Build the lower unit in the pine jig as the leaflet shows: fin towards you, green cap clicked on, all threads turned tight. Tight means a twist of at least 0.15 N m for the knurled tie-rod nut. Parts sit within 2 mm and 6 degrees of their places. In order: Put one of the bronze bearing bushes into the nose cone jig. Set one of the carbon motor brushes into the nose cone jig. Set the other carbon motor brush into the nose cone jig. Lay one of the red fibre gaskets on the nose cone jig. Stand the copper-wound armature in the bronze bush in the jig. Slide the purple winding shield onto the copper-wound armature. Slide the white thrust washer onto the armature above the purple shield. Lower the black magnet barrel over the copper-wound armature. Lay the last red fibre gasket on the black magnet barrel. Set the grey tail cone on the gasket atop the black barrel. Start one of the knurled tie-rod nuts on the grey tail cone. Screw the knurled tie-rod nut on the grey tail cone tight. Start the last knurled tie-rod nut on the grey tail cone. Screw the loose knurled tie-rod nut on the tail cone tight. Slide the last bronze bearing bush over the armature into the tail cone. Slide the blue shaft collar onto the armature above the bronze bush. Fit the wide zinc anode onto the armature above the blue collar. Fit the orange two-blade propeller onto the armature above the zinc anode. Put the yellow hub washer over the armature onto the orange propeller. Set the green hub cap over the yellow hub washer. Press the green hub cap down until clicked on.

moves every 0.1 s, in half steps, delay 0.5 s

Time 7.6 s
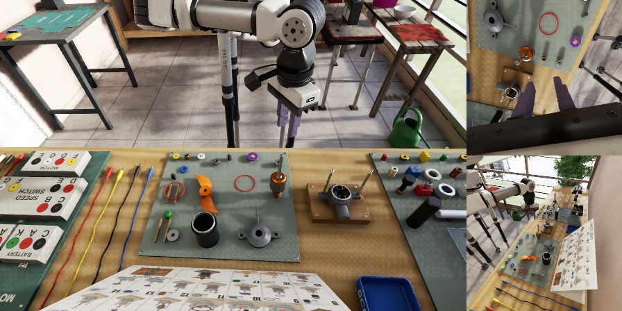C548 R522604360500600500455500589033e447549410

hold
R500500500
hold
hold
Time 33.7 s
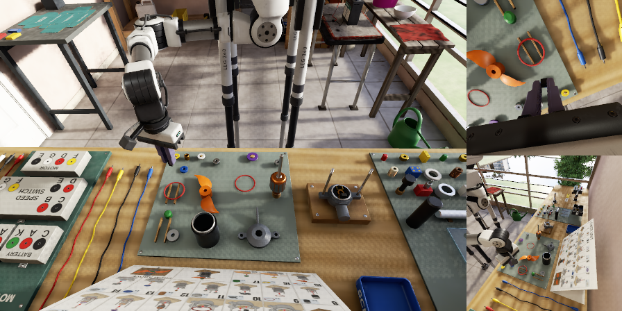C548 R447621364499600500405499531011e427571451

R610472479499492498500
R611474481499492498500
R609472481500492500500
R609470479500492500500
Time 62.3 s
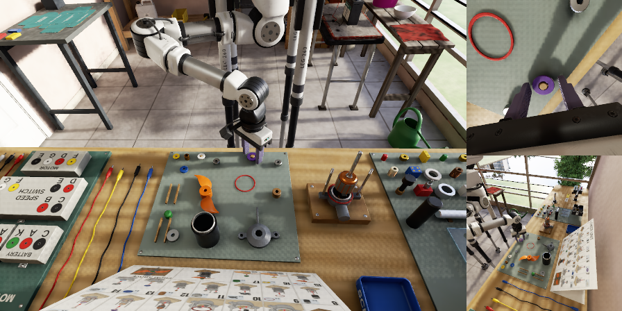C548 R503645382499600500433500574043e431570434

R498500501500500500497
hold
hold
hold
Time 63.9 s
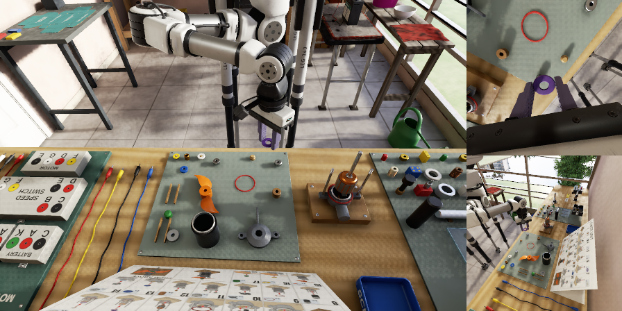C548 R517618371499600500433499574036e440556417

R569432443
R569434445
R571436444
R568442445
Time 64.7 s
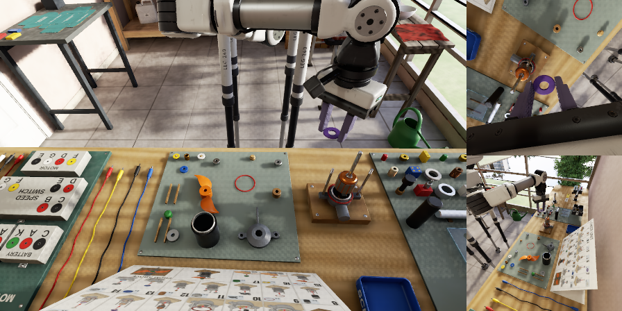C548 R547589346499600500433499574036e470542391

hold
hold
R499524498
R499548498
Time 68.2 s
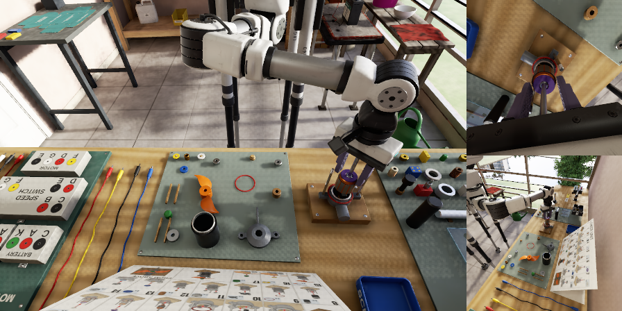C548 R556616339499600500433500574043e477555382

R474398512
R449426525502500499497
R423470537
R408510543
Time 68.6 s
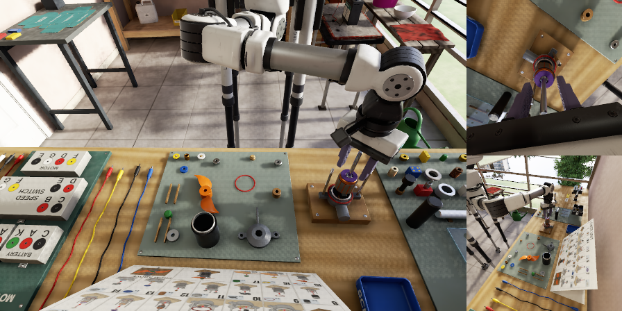C548 R556606339499600500433500574043e478549383

R406534543501500502496
R410546542501500502497
R410552542
R410552540
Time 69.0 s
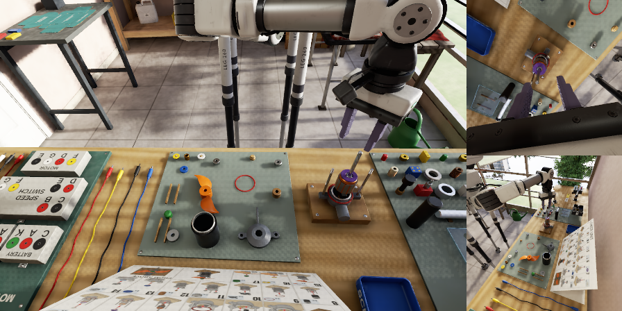C548 R548588343500600500433500574043e470542391

R410552540
R410552542
R410552542
R410550542
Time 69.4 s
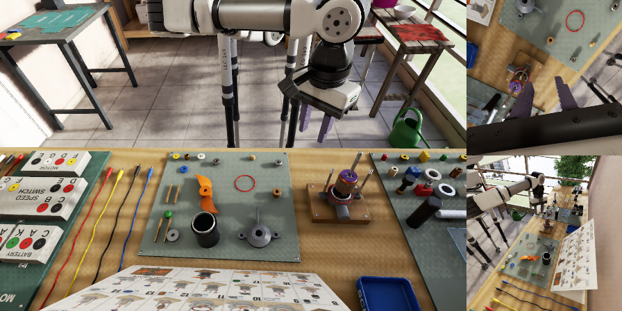C548 R528595352499600500433499574037e452548404

R410550542e455530590
R410550542e462528592
R410550540
R410552540
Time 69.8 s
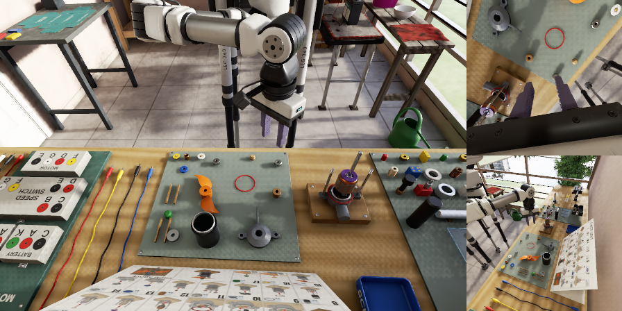C548 R509607361499600500433499574037e439555420

R410552542
R412552542
R413552539
R428550533
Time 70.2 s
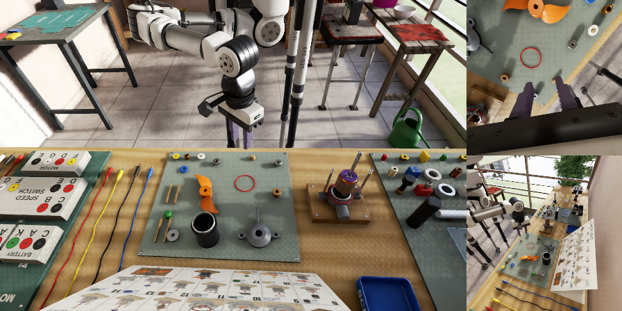C548 R490617371499600500433499574037e430563440

R451542524
R473528514
R489512505
R498504501
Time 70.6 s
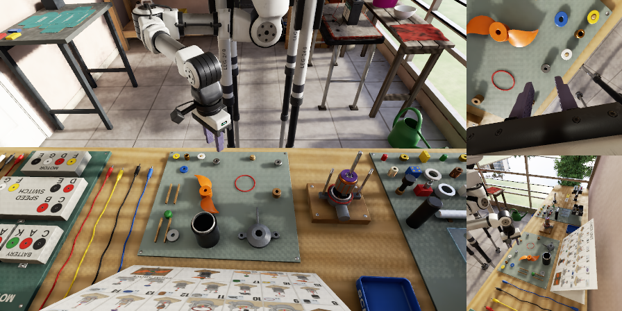C548 R471629380500600500433499574037e427570460

hold
hold
R500520500
R500540500
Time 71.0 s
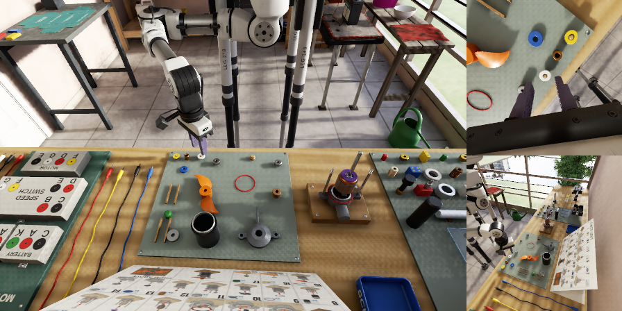C548 R461636384500600500433499574037e427573467

R500540500
R502530499
R502516499
hold
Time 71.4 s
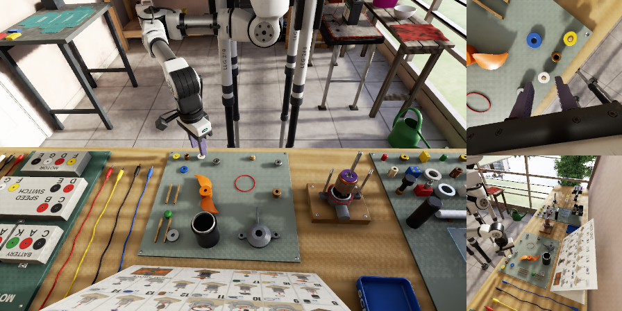C548 R461637384499600500433499574037e427573467

hold
R500500500500500500497
hold
R498500501500500500496
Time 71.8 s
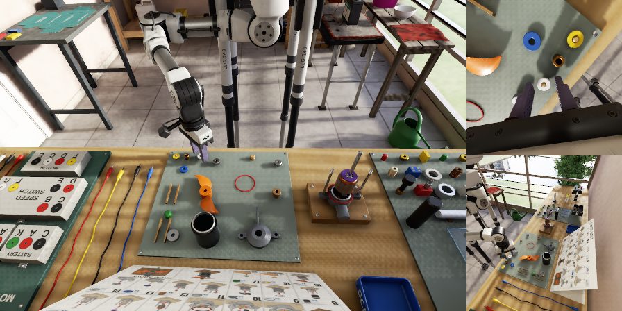C548 R462645384499600501433499574037e427577466

hold
R500500500500500500497
hold
R500500500500500500497
hold
R500500500500500500497
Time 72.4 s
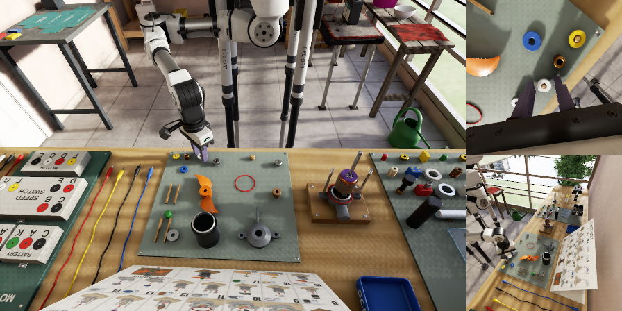C548 R461645384499600500433499574033e427577466

hold
R500500500500500500497
hold
hold
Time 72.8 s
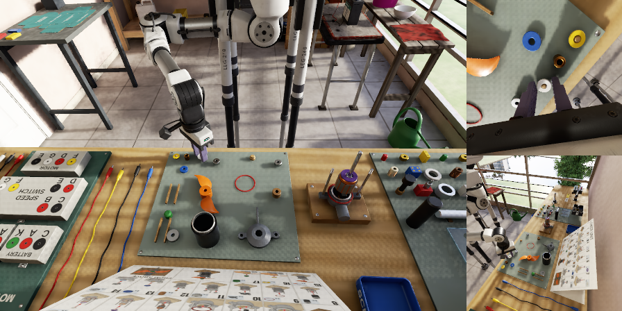C548 R462645384499600500433499574027e427577466

hold
R502476499
R507450496
R524428489
R540418480e500466465
R559420473
R574432466
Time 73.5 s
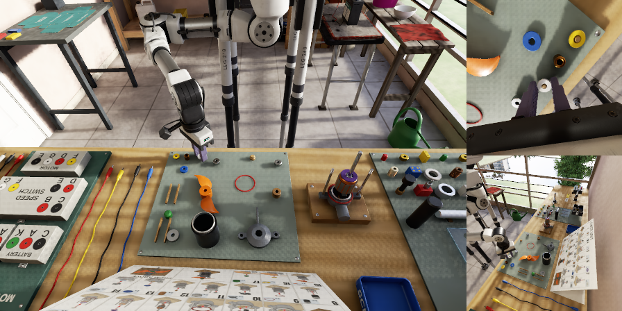C548 R462643384499600500433499574024e427576466

R582444460
R586452459
R588456458
R590456458
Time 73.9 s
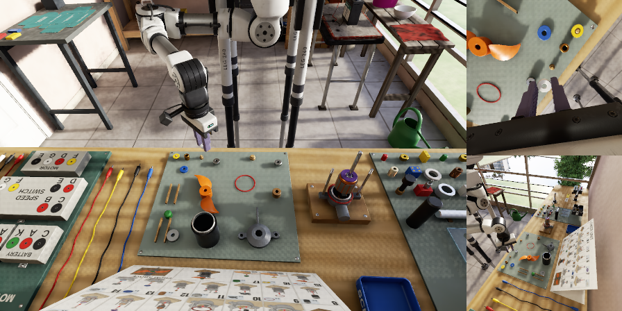C548 R470627380499600500433499574024e427568459

R590456458
R590458458
R590458458
R588458458
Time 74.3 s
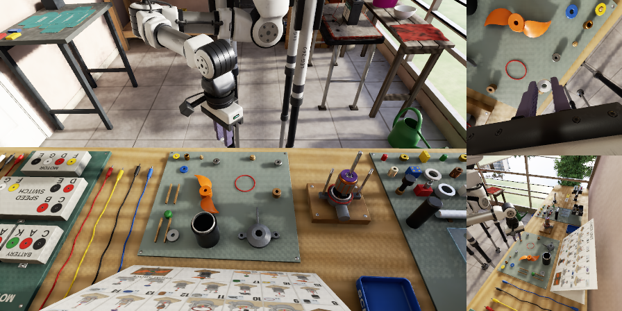C548 R488616372499600500433499574024e430560440

R588458458
R590458458
R589456456
R588458458
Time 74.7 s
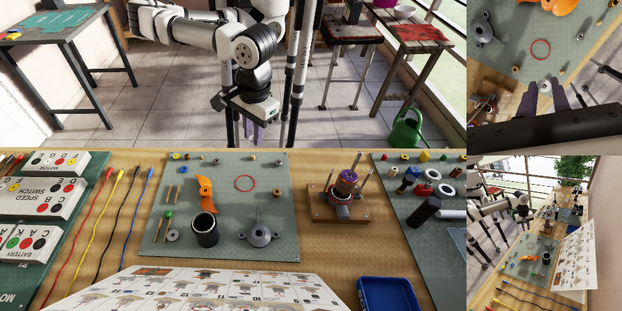C548 R507606362499600501433499574024e439553420

R588458458
R590458458
R588460458
R584466459
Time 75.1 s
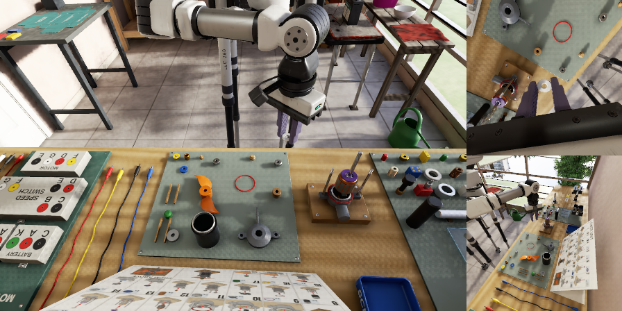C548 R526597353499600501433499574024e453547403

R566482469
R546496479
R521500488
hold
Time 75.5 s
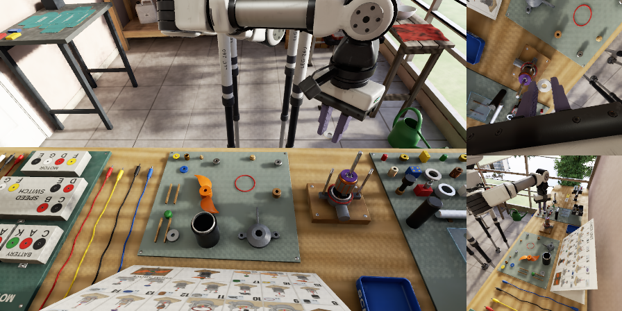C548 R545588344499600501433499574024e470542391

hold
hold
R500522500
R501542502
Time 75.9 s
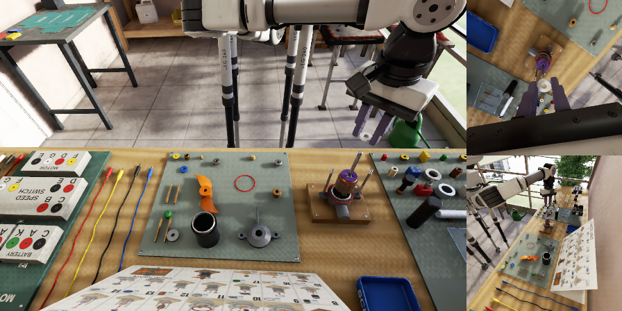C548 R555586339499600501433499574024e481541385

R501548502
R500538500
R500526500
R500520500
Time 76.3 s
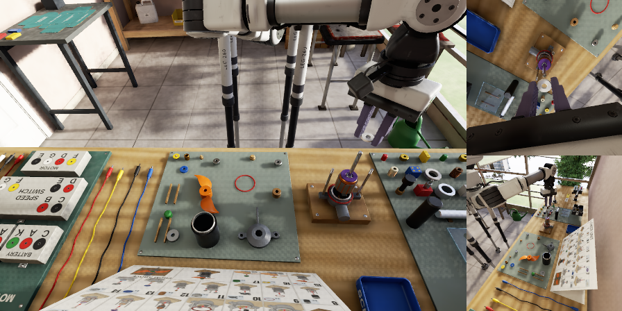C548 R555587339499600500433499574024e481542385

R500526500
R500536500
R500546500
R500552500
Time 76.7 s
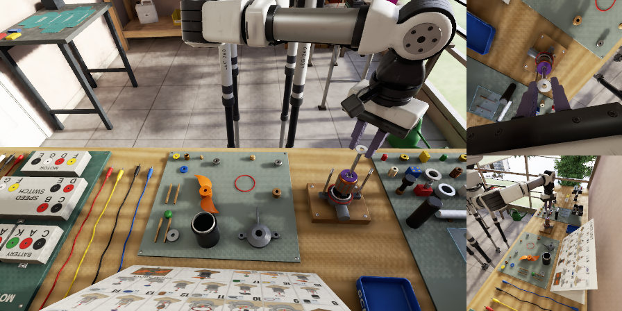C548 R555596339499600500433499574024e479545384

R500554500
R500550500
R500538500
R500524500
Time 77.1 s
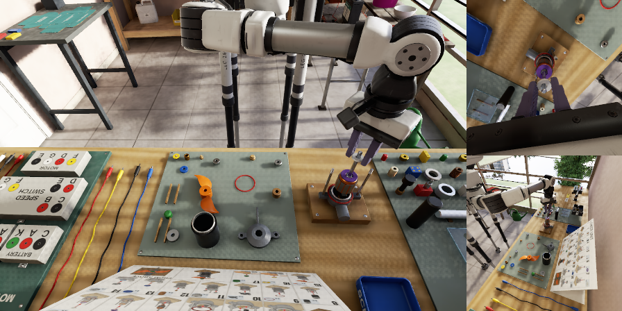C548 R555603339499600500433499574024e478549383

R501512502
hold
hold
hold
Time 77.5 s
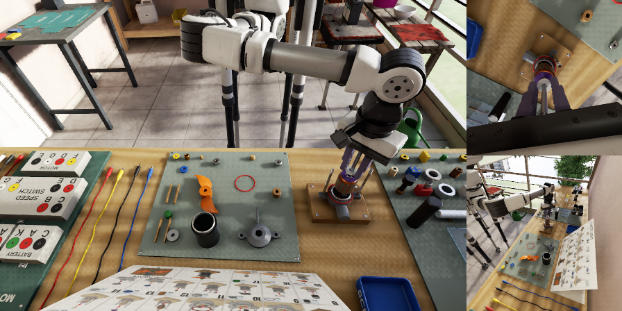C548 R555613339499600500433499574024e478554382

R500500500500500500508
hold
hold
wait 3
R500488500
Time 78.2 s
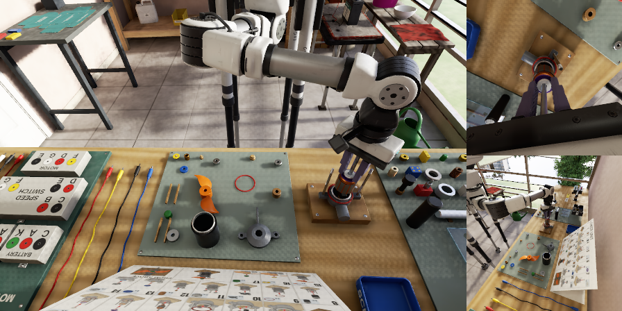C548 R555615339499600500433499574024e477554382

R500464500
R500436500
R500412500
R484408494
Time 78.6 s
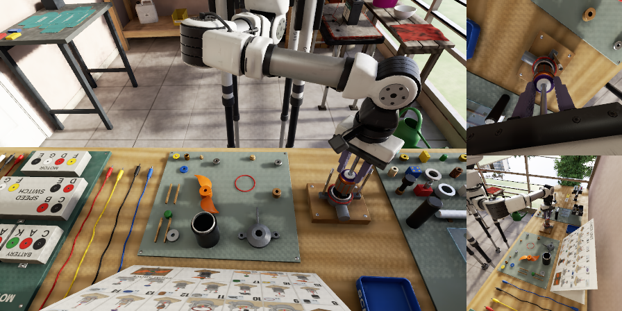C548 R555615339499600500433499574032e477554382

R457420489
R430454481500500500537
R412498475
R403528474
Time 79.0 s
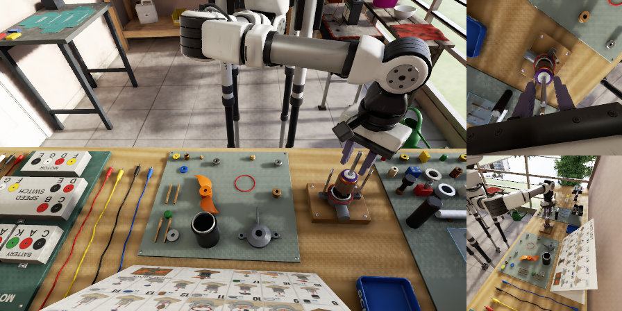C548 R555602339499600500433499574032e478549384

R403538474
R402538472
R401540472
R401540474
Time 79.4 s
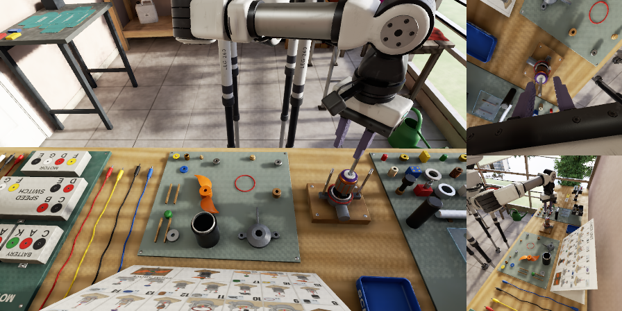C548 R542592335499600500433499574036e471545389

R403538474
R403536474
R403538474
R403538474
